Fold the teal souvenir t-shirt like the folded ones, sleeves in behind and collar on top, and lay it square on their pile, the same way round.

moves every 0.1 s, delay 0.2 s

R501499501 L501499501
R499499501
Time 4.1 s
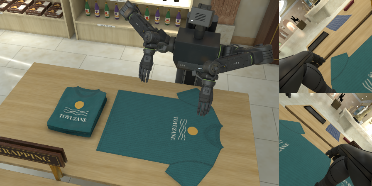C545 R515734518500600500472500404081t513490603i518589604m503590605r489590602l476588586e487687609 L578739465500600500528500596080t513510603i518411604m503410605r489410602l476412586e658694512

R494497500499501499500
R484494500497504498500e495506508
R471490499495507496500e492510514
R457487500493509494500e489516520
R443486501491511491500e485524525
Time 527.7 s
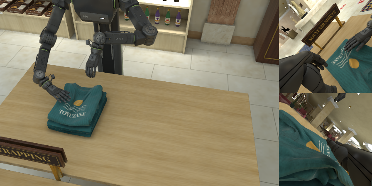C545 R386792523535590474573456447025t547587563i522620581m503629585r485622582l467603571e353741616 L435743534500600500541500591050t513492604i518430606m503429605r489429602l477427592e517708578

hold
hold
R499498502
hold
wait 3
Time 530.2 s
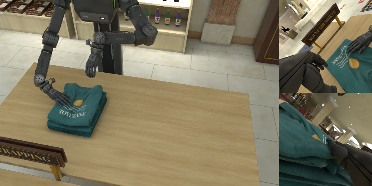C545 R384800524535590474572456446025t547587563i522620581m503629585r485622582l467603571e359739612 L435743534500600500541500591050t513492604i518430606m503429605r489429602l477427592e517708578

R498504503
R499503504
R499501504
Re506492492
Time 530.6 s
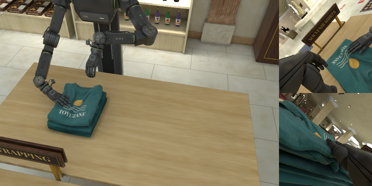C545 R383803524536590474572456446025t547587563i522620581m503629585r485622582l467603571e362736608 L435743534500600500541500591050t513492604i518430606m503429605r489429602l477427592e517708578

R500499503
hold
hold
hold
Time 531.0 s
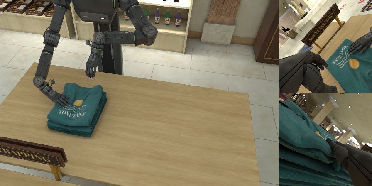C545 R383803524536590474572456446025t546587563i522620581m503629585r485622582l467603571e363734606 L435743534500600500541500591050t513492604i518430606m503429605r489429602l477427592e517708578

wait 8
R500499503 L500501501
R500501503e500503500 L500502501e499502499
R501502503e500505500 L500503501e499504499
R501503503e499506500 L500504501e499505499
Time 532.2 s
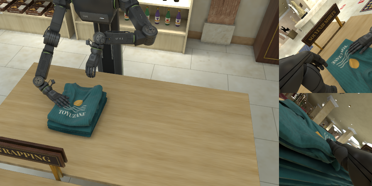C545 R383804524535590474572456446025t546587563i522620581m503629585r485622582l467603571e363734605 L435743534500600500541500591050t513492604i518430606m503429605r489429602l477427592e517708578

R500503503e500505500 L499504501e499505499
R500503503e500506499 L499505501e499506499
R500504503e500505499 L499504501e499506499
R500503503e500505499 L500504501
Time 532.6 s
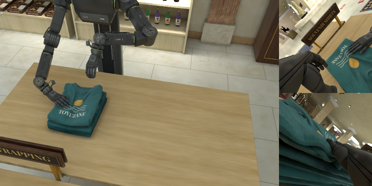C545 R383805524535590474572456446025t546587563i522620581m503629585r485622582l467603571e363735606 L435745534500600500541500591050t513492604i518430606m503429605r489429602l477427592e517710578

R500503503t501500500m500499500e500503499 L500503501
Rr500499500e500503499 L500502501
hold
hold
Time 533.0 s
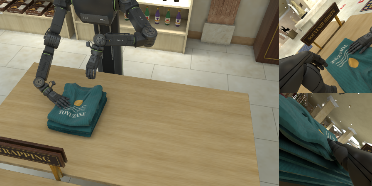C545 R383806524536590474572456447025t546588562i522620581m503629585r485622582l467603571e363737606 L435746534500600500541500591050t513492604i518430606m503429605r489429602l477427592e517711578

Rt501499500
Rm500500501
Rt501500500
hold
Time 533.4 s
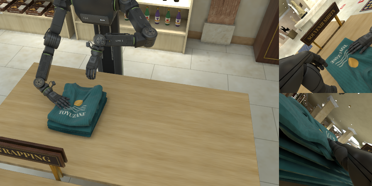C545 R383807524536590474572456447024t547587562i522621581m503629585r485622581l467603571e363737606 L435747534500600500541500591050t513492604i518430606m503429605r489429602l477427592e517712578

hold
Rt500500501r501499502
Rl499499500
Rt499500501
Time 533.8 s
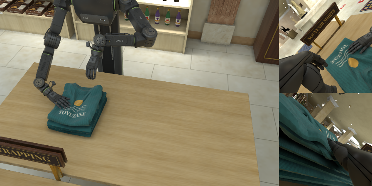C545 R383807524536590474572456447025t548587562i522621581m503629586r485622581l467603571e363737606 L435747534500600500541500591050t513492604i518430606m503429605r489429602l477427592e517712578

Rt501499501m501499501
Rt499500500
Rt501500500
R499499503t499500500r500499502l500500501e498503502
R496498504t499500500l501500501e493508507
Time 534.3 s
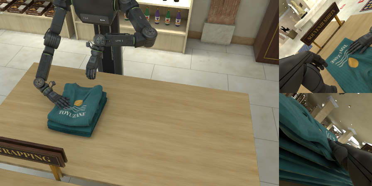C545 R383807524536590474572456447025t547587563i522621581m504629586r486622582l466603571e363737606 L435747534500600500541500591050t513492604i518430606m503429605r489429602l477427592e517712578

R494498505e489511510
R493496505r499500500
R493496506m499500500
R494494506r499500499
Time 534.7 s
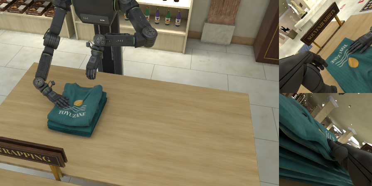C545 R382806524535590474572456447025t546587562i522621581m504628586r486622582l467603572e361739608 L435747534500600500541500591050t513492604i518430606m503429605r489429602l477427592e517712578

R494494506
R495492505t501500500r500500499
R496492505r500500499l500500499
R497491505r500501497
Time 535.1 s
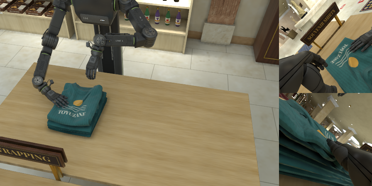C545 R380805526535590474572456446025t546587562i522621581m503629586r485621583l467603572e357743612 L435747534500600500541500591050t513492604i518430606m503429605r489429602l477427592e517712578

R497492505
R498492504
R498491503r500502497l500500501
R498491503l500501500
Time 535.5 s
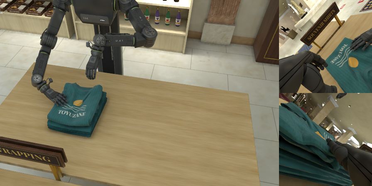C545 R378803527535590474572456446025t547587563i522621581m503629586r485620585l467603571e353745616 L435747534500600500541500591050t513492604i518430606m503429605r489429602l477427592e517712578

R498491504
R498491504
R498491503l500499500
R499491502
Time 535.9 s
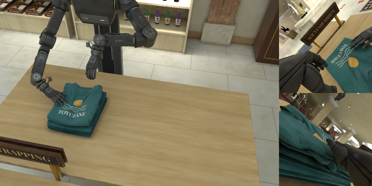C545 R378800527535590474572456446025t547587563i522621581m503629586r485619585l467604571e351745618 L435747534500600500541500591050t513492604i518430606m503429605r489429602l477427592e517712578

R499491502
R499491503
R499490503l500500501
R500490502l500501500
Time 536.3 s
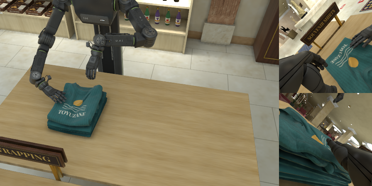C545 R377797528535590474572456446025t547587563i522621581m503629586r485619585l467603571e349746620 L435747534500600500541500591050t513492604i518430606m503429605r489429602l477427592e517712578

R497487504500500501500
R493483508
R486476514502501503500
R479470520503502505500
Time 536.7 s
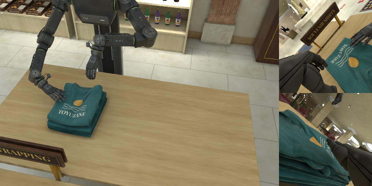C545 R377794528535590474572457446025t547587563i522621581m503629586r485619585l467604571e346746621 L435747534500600500541500591050t513492604i518430606m503429605r489429602l477427592e517712578

R473466525505504506500e458486525
R467466529505505506500e456482527
R465469529505506506500e458479527
R466472529506506507500e464479526
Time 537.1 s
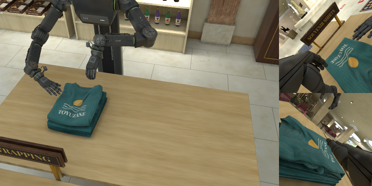C545 R369784535529593477573463442025t547587563i522621581m503629586r485619585l467604571e336744629 L435747534500600500541500591050t513492604i518430606m503429605r489429602l477427592e517712578

R469477527506505506500e470480523
R472482524505505505500
R476487520503504503500
R481491515502503502500
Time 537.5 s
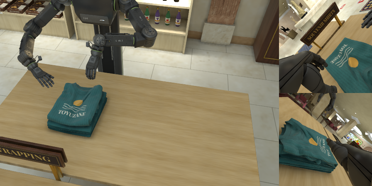C545 R358775545520596481571472435025t547587563i522621581m503629586r485619585l467604571e323737639 L435747534500600500541500591050t513492604i518430606m503429605r489429602l477427592e517712578

R487494510
hold
hold
hold
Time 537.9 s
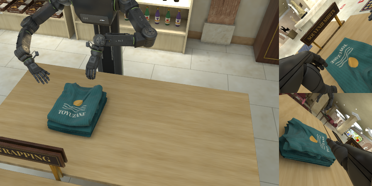C545 R352772550518597483569475432025t547587563i522621581m503629586r485619585l467604571e318733645 L434746534500600500541500591050t513492604i518430606m503429605r489429602l477427592e516712578

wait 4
R501500501
hold
hold
R501498502500501501500 L502499502t500505500i500495500m500495500r500495500l500495499
R501495504501502501500 L503498503t500511500i500489500m500489500r500489500l500491497e503493500
R501491507501504501500 L506497505t500516500i500486500m500484500r500485500l500488495e507489501
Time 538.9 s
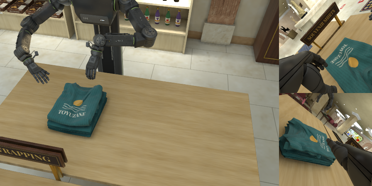C545 R352773550518597483569476432025t547587563i522621581m503629586r485619585l467604571e318733645 L435747534500600500541500591050t513492604i518430606m503429605r489429602l477427592e516712578

R501487510502506501500 L510495507500501500500t500515499i500489500m500486500r500486500l500490495e510488503
R501484513502509501500 L513493509i500492499l500493496e514486505
R501480515502511501500 L515492511i500496499e516481506
R501478516502511502500 L516492511e517480507
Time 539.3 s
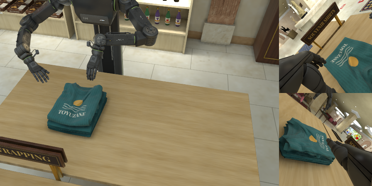C545 R352770552516597484567477429025t547587563i522621581m503629586r485619585l467604571e316731647 L436746535500600500541500591080t513507604i518415606m503414606r489414602l477416587e519709578

R501477516503511502500 L517492512r500499500e516481508
R501478516503512502500 L517492512500501500500e517486510
R501478516503512501500 L517492512e517489511
R501478516503512502500 L516492511
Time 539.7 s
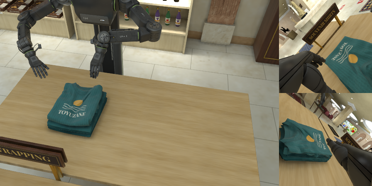C545 R352764557512598485558481421025t547587563i522621581m503629586r485619585l467604571e312726652 L441743538500600500542500591080t513511603i518411604m503411606r489410602l477412585e524703580

R500477516503511502500 L517492512
R500478516503512502500 L517492512501501500500
R500478516503512501500 L517492512
R501478516503512501500 L516492511
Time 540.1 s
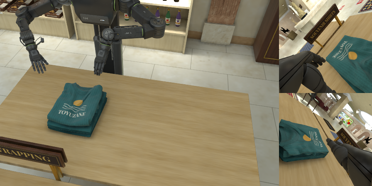C545 R352757562508599487546485413025t547587563i522621581m503629586r485619585l467604571e309721656 L447741541500600500543500590080t512511603i518412604m503411606r489410602l477412585e530700584

R501478517503511502500 L517492511500501500500
R501478516503511502500 L516492511
R500478516503511502500 L516492511
R500480515503511502500 L515493511
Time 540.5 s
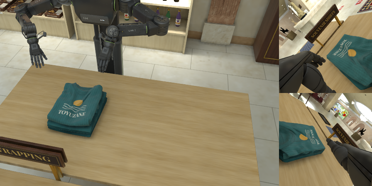C545 R352749567505599489534488407025t547587563i522621581m503629586r485619585l467604571e307716659 L453738544500600500544500590080t512511603i518412604m503411606r489410602l477412585e535698588

R500483513502509501500 L513494509
R500487510502507501500 L509495507
R500491506 L506497505
R501495504 L504498503
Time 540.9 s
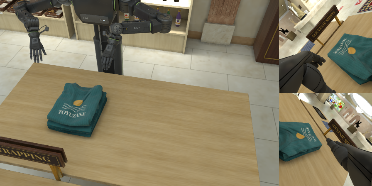C545 R352743572502600492522492403025t547587563i522621581m503629586r485619585l467604571e306712660 L458736548500600500544500590080t512511603i518412604m503411606r489410602l477412585e540697593

R501498502500501500500 L502499502
hold
hold
hold
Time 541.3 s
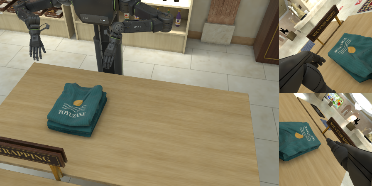C545 R352740573501600493519493402025t547587563i522621581m503629586r485619585l467604571e306712660 L459735548500600500544500590080t512511603i518412604m503411606r489410602l477412585e541697594

hold
hold
hold
hold
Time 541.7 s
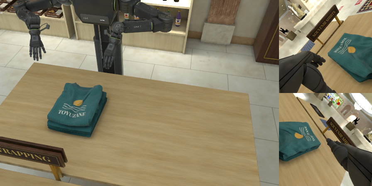C545 R352740573501600493518493402025t547587563i522621581m503629586r485619585l467604571e306712660 L459735548500600500544499590080t512511603i518412604m503411606r489410602l477412585e541697594

hold
hold
hold
hold
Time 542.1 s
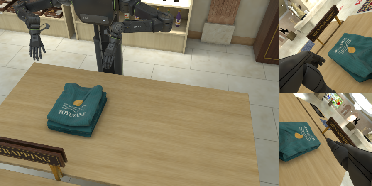C545 R352740573501600493518493402025t547587563i522621581m503629586r485619585l467604571e306712660 L459735548500600500544499590080t512511603i518412604m503411606r489410602l477412585e541697594

done
